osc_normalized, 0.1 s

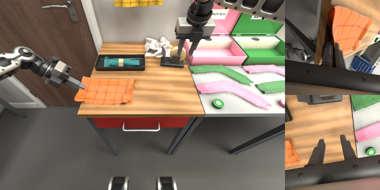R 554 -168 962, 14 0 -99, 0 -100 0, 36. L 483 267 834, 1 -68 -73, 1 -73 68, 3. Base. Head 0 52. Camera 115 0 1249, 62 0 -79, 0 -100 0

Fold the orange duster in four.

[0.000, 0.000, 0.000, 0.000, 0.000, 0.000, 0.35, -0.001, -0.028, 0.037, 0.078, -0.005, 0.003, 0.99, 0.000, 0.000, 0.000, 0.000, 0.000]
